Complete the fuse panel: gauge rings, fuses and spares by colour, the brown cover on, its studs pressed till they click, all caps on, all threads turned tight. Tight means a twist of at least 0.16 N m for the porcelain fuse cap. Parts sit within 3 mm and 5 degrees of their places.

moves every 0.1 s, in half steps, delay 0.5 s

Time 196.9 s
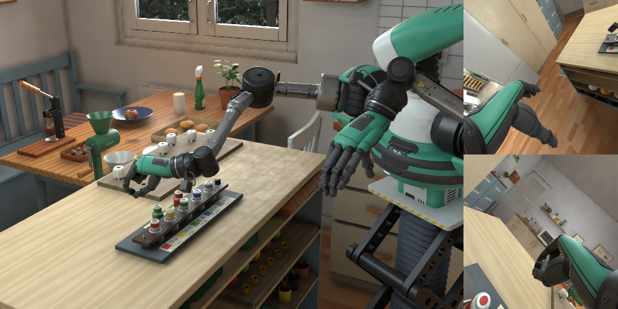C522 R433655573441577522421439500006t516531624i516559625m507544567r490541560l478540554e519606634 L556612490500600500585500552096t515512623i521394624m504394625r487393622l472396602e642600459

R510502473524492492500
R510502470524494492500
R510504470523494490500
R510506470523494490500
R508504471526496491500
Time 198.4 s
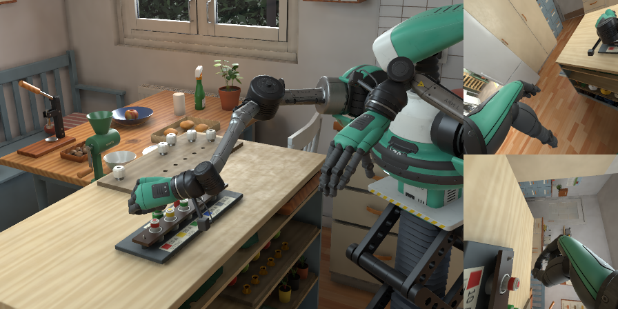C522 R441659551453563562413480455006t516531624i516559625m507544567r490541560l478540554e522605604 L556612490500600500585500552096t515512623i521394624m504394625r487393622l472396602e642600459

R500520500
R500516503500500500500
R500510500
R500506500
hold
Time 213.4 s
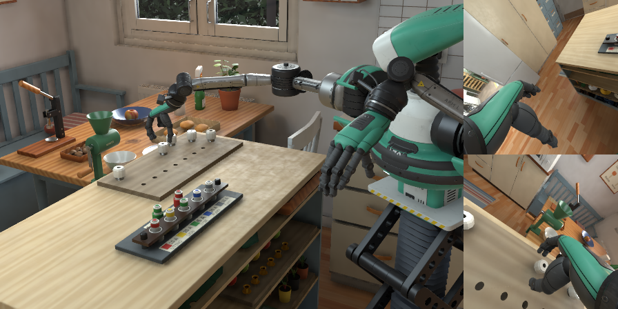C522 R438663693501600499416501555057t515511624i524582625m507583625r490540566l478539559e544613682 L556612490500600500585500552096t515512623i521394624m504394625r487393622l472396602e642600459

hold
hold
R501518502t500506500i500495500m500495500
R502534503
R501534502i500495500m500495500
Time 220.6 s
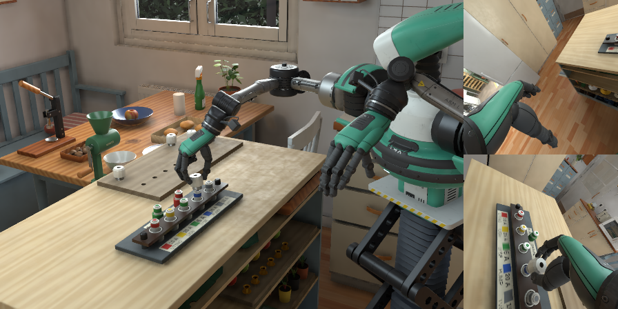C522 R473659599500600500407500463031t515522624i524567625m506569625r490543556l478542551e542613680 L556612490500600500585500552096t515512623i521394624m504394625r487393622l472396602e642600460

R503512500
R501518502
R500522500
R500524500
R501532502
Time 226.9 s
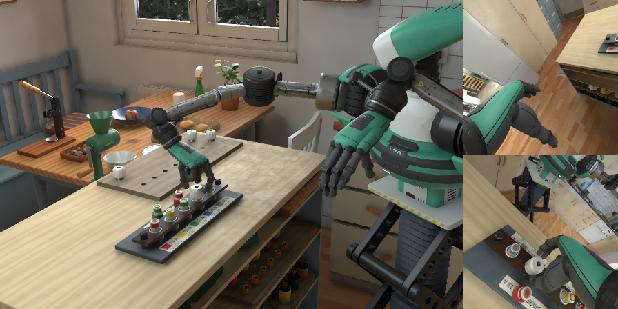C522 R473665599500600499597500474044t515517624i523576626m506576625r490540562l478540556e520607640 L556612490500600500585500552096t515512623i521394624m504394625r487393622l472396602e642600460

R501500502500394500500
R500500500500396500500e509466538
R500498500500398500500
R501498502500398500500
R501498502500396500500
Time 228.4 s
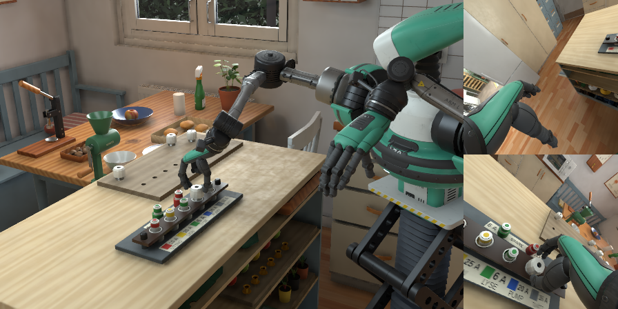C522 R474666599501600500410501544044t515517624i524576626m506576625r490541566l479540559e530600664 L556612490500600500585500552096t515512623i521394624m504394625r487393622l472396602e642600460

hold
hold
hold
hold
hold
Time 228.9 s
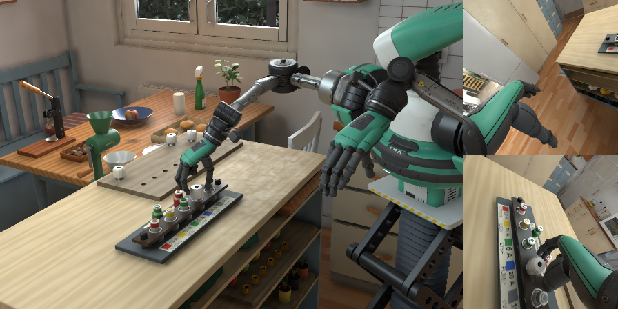C522 R474666599500600501408500461044t515517624i524576626m506576625r490541566l479540559e542609680 L556612490500600500585500552096t515512623i521394624m504394625r487393622l472396602e642600459

R500502500
hold
hold
R501498502
hold
Rt500505500i500494500m500495500
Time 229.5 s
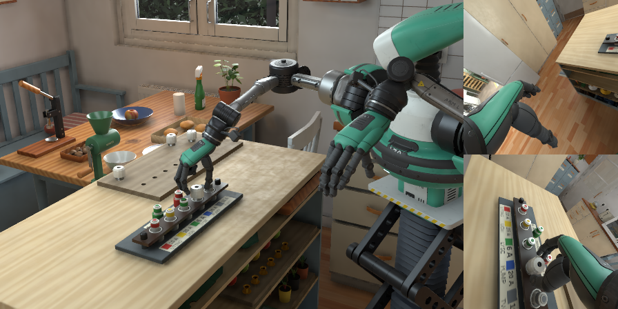C522 R473666599500600500408500462044t515517624i524576626m506576625r490541566l479540559e542609680 L556612490500600500585500552096t515512623i521394624m504394625r487393622l472396602e642600460

R502500499
Rt500505500i500494500m500495500
Rt499504500i500499500m500495500
R502500499500522500500t499504500m500499500
R502500499500564500500t500505499i500495499m500497499r500500499
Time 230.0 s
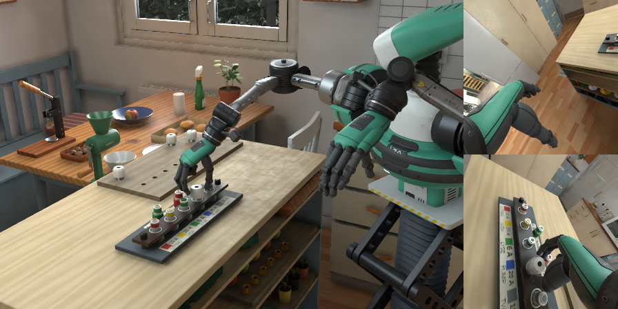C522 R474667599500600500408500462044t515517624i523576626m506576625r490541566l479540559e542609680 L556612490500600500585500552096t515512623i521394624m504394625r487393622l472396602e642600460

R500500500502594499500t502511497i499492498m500494497r500500497l500500498e453472450
R499500498503604500500t503516496i499489497m500491496
R499500498503604500500m499492497r500500497l501500497
R500500500501604502500t503516496i499490498m499492498r500500497e447474412
R500498500503604500500t504517496l501500498
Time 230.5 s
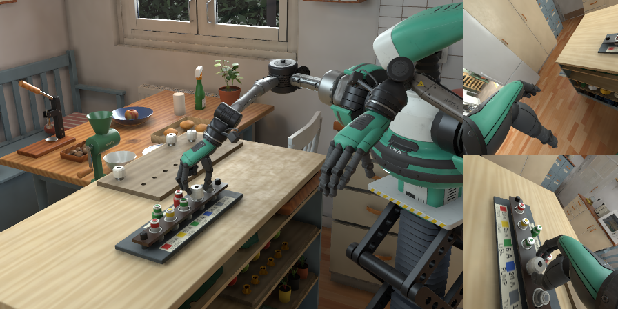C522 R474667599500600500403500474034t514523625i524571626m506571626r490541566l479540559e542609680 L556612490500600500585500552096t515512623i521394624m504394625r487393622l472396602e642600460

R498498501503604500500i498490498r500500497l500500498
R497500500503604500500
R500500500502606499500t504517496r500500497l500500498e474502419
R500500500502606499500e483498428
R498500501503604500500r499501498l500501498e488500434
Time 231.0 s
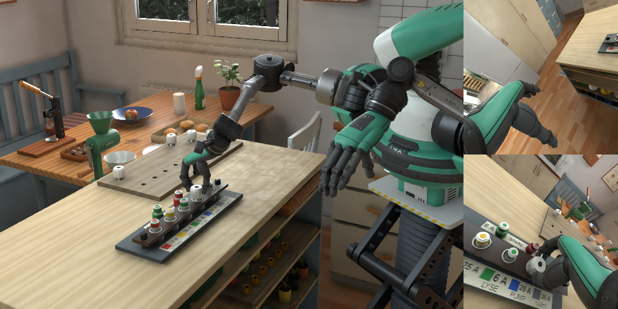C522 R474667599500600499424501565031t514523624i524569625m506569625r490541562l479540556e529602662 L556612490500600500585500552096t515512623i521394624m504394625r487393622l472396602e642600460

R498500501503604500500e491500439
R498500501500604500500
R498500501498604501500r500501499l500501499
R497500502500604500500
R498500501500604500500e498518497
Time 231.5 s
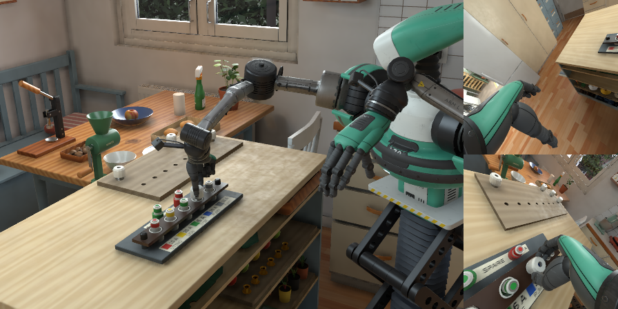C522 R474667599500600500521500598031t514523624i524569625m506568625r490541558l479540553e520602637 L556612490500600500585500552096t515512623i521394624m504394625r487393622l472396602e642600460

R498500501500606500500t505517496r500501499
R498500504498606501500
R498500504498604501500
R498500504498604501500
R500502503498606501500
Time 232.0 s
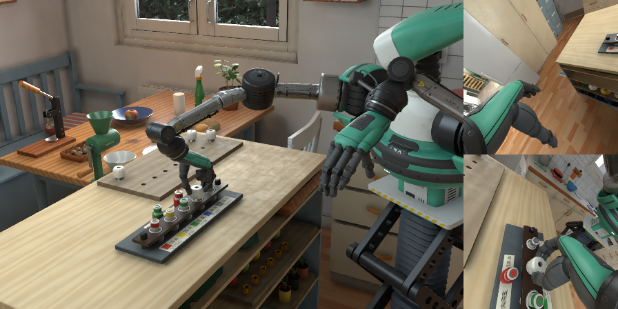C522 R474667599500600501589500546031t514523624i524569626m506569625r490542557l478541551e519606630 L556612490500600500585500552096t515512623i521394624m504394625r487393622l472396602e642600460

R500500503498606501500
R498500504498606501500
R500500503498606501500
R501500504498604501500
R501500502496580501500
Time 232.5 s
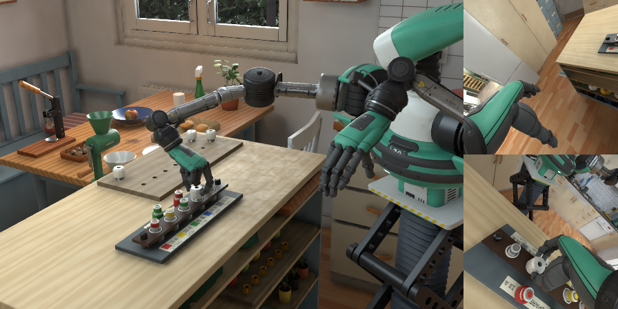C522 R474667599500600501583501444031t516523624i524570626m506568625r490542556l478542551e522608648 L556612490500600500585500552096t515512623i521394624m504394625r487393622l472396602e642600459

R501500502496540501500
hold
Rt502516496i498489497m501494498
hold
Rt501508498i499494499m500497499
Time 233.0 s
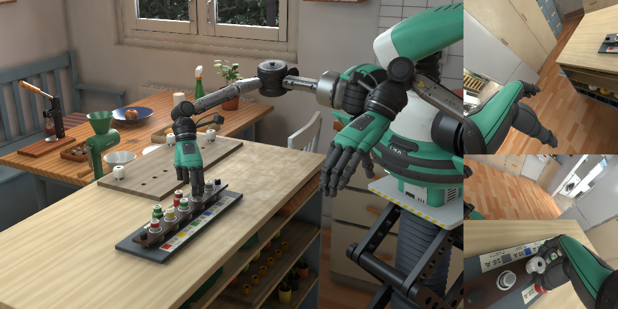C522 R474667599501600501511501401031t516524624i524570626m506568625r490542556l478542551e532608669 L556612490500600500585500552096t515512623i521394624m504394625r487393622l472396602e642600459

R501498502t500501500i501500500m499500500
Rt500499500i500501500m499501500
R501496502t500499500i500501500m500501500
R501496502501478502500t500498500i500502500m500502500
R500494500501436502500t500497500i500502500m500502500e463486450
R500496500502408499500t500496500i500504500m501505500r500500503l500499501
R499494498499400498500m501505499r500499504l501498505
R499496498499398498500i500502500m501503500r500497504l500499504
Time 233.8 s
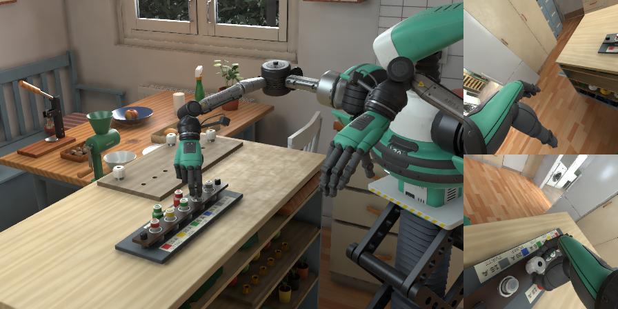C522 R474667599500600500501500400034t516522624i524571626m505570625r490542556l478542551e535609673 L556612490500600500585500552096t515512623i521394624m504394625r487393622l472396602e642600459

R499496498502398499500r500499505l500499503
R500496500502398499500m500499500l500500502
R502496499502398499500r500500504
R502498499502398499500r500500502l501500502
R502500499503398500500r500500502e494482439
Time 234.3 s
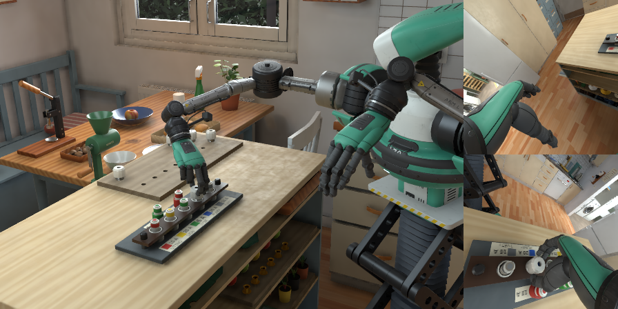C522 R474666599500600500557500418043t515518624i524576626m506576625r490542558l478540553e527607659 L556612490500600500585500552096t515512623i521394624m504394625r487393622l472396602e642600460

R500500500503398500500l500500502
R498498501501398502500r500500501e500472480
R501500502500398500500
R501500502502398499500l501499501
R500500500501398502500
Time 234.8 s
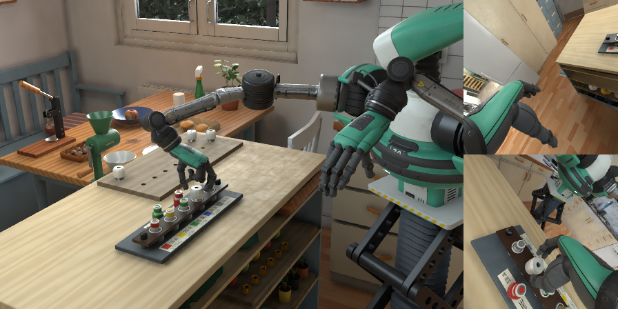C522 R474665599500600499600500500044t516518624i524576626m506576625r490540564l478540557e519608635 L556612490500600500585500552096t515512623i521394624m504394625r487393622l472396602e642600460

R500500500500398500500e509466538
R500498500500398500500
R501498502500398500500
R503502500500400500500
R502504499500400500500
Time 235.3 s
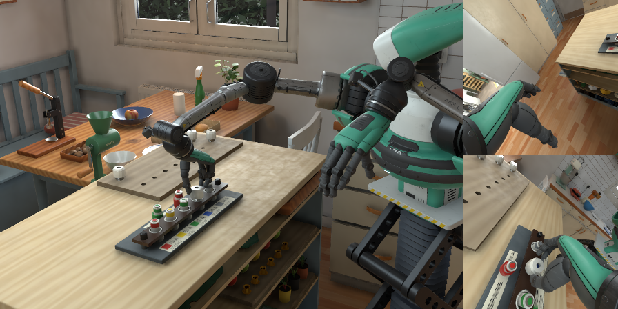C522 R474665599501600499557500582044t516518624i524576626m506576625r490541566l478539559e520601632 L556612490500600500585500552096t515512623i521394624m504394625r487393622l472396602e642600459

R502504499499400498500e525524584
R502502499499400498500e533540593
R501504502498400501500
R500502500497398500500
R501504502497398500500
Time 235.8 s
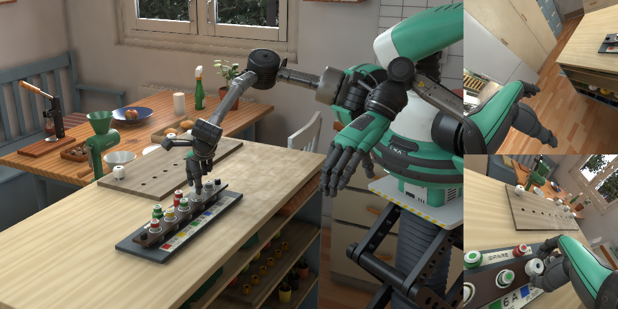C522 R474666599500600500464500593044t516518624i524576626m506576625r490540566l479539560e523594646 L556613490500600500585500552096t515512623i521394624m504394625r487393622l472396602e642600460

R501504502497400500500
R500502503498424501500
R497500502498464501500
hold
hold
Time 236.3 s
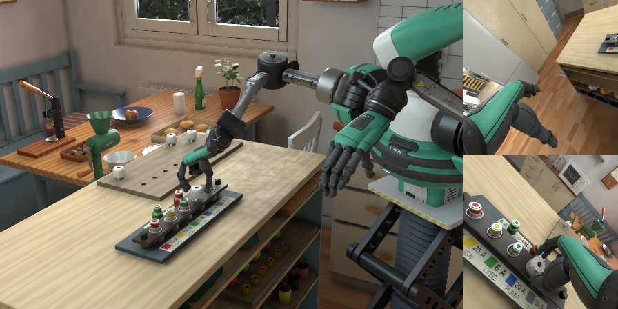C522 R474667599501600500403501524044t516518624i524576626m506576625r490540566l479539560e533602669 L556612490500600500585500552096t515512623i521394624m504394625r487393622l472396602e642600460

hold
R500502503t499505500i500494499m500496500
R500504500
Ri500494500m500496500
R500500500500506500500t500499500i500496500m500496500
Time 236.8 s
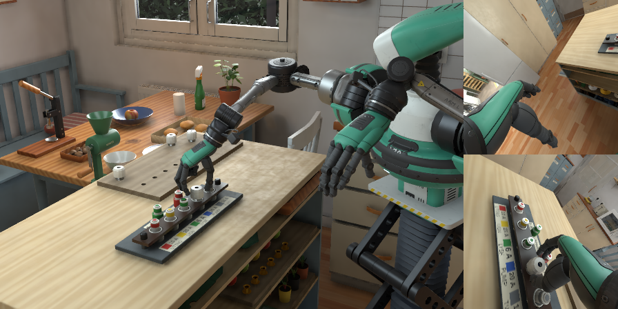C522 R474667599500600501405500469044t516518624i524576626m506576625r490540566l479539560e541608679 L556612490500600500585500552096t515512623i521394624m504394625r487393622l472396602e642600460

R500500500500542500500i500496500m500496500
R500502500500580500500i500501500m500495500
R500500500500598500500t501504500i499498500m500498500
R500500500502602499500t501511498i499495499m500496498r500500498l500500498
R500500500503604500500t502517496i499491498m500493497r500500497
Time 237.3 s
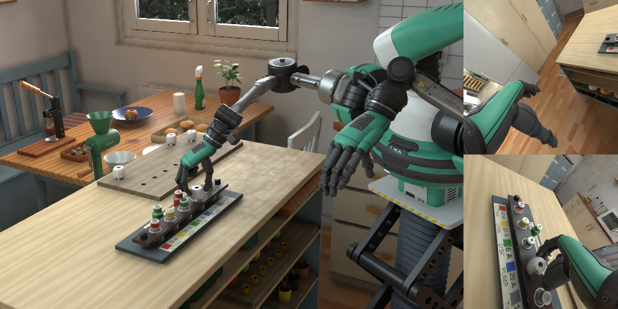C522 R474668599500600500404500471035t514521624i524570625m506571625r490540566l479539560e541608679 L556612490500600500585500552096t515512623i521394624m504394625r487393622l472396602e642600460

R500500500503604500500t502517496l501500497
R500498500503602500500t502517496i499491498m499491497r500500497e460488410
R500498500503602500500r500500497l501501497
R500498500502604499500r500500497
R501500502502604499500r500500497l500500498e480506427
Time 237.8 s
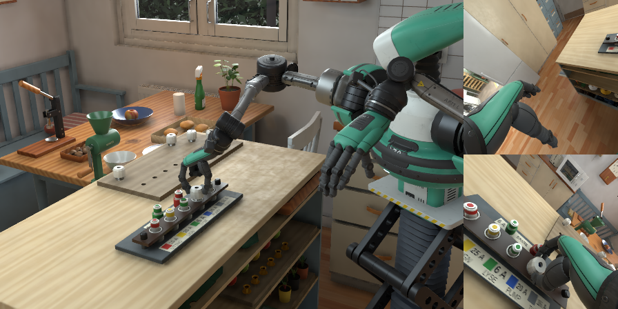C522 R473668599500600499416501555032t514522624i524568625m506569625r490540564l479539558e529602662 L556612490500600500585500552096t515512623i521394624m504394625r487393622l472396602e642600460

R501500502502602499500r500500497l500500498e485498431
R500498500500602500500e491498442
R500498500500602500500
R500498500501602502500r499501498l500501499
R500500500501600502500e496520478
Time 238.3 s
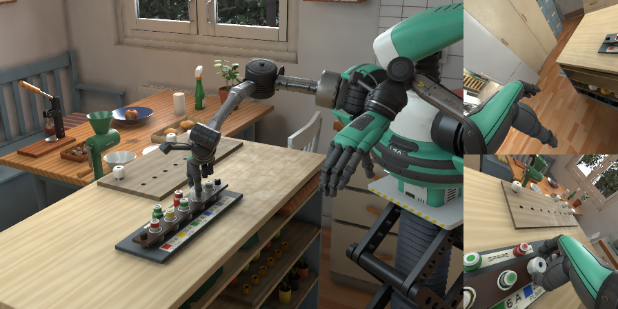C522 R474668599500600499488501599031t514523624i524568625m506569625r490540560l479540555e522602645 L556612490500600500585500552096t515512623i521394624m504394625r487393622l472396602e642600460

R500500500500600500500
R500500500500602500500r500501499l500501499
R498500501498602501500
R498500501498600501500
R500500500498602501500m500491497r500502499
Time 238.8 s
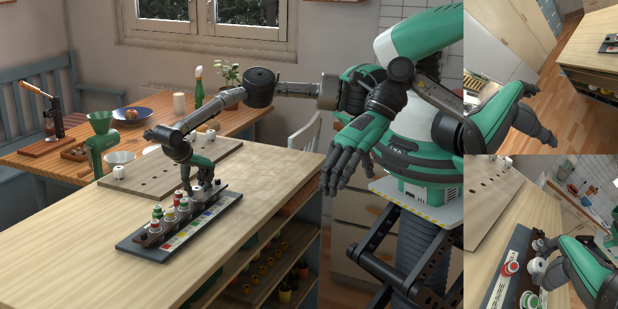C522 R474668599500600500575500566031t514523624i524568625m506569625r490541557l479540552e519605631 L556612490500600500585500552096t515512623i521394624m504394625r487393622l472396602e642600460

R500500500500602503500
R498500501500602503500
R498500501498602501500
R500500503498602501500
R500500503500602503500
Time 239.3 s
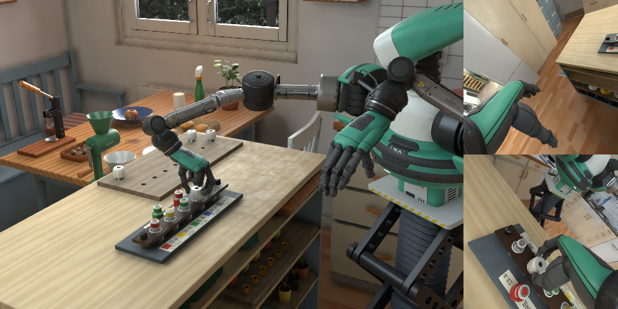C522 R474668599500600500597500477031t514523624i524568625m506569625r490542556l478541551e519609637 L556612490500600500585500552096t515512623i521394624m504394625r487393622l472396602e642600460

R501500502500594503500
R501500502497558502500
R500500500497522502500
hold
hold
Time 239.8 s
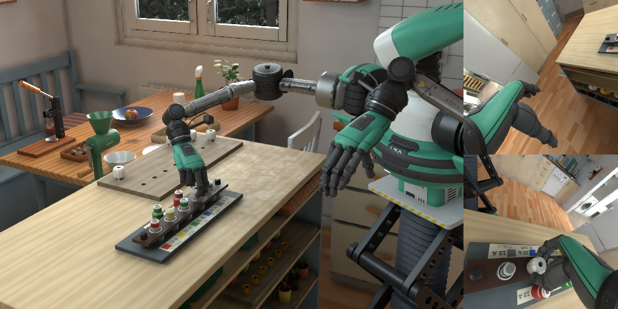C522 R474668599501600501527501404031t514523624i524568625m506569625r490543556l478541551e531609667 L556612490500600500585500552096t515512623i521394624m504394625r487393622l472396602e642600459

R500498503501498502500t502512498i499493498m500493498
Rt501504499i499498499m500498499
R500496503t500499500i500501500m500501500
R501496502500492500500t500499500i500501500m500501500
R500496500500456500500t500498500i500501500m500501500e476488468
